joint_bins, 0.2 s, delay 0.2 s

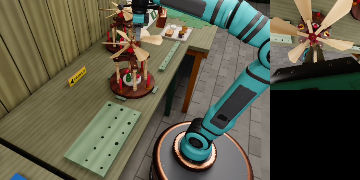R joints -7 -17 102 1 94 151, 475 56 295, 3 2 -100, 59 -80 0, 11. Camera -76 694 742, 49 -54 -68, -75 -67 0

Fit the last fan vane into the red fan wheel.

128 127 132 128 124 128 0
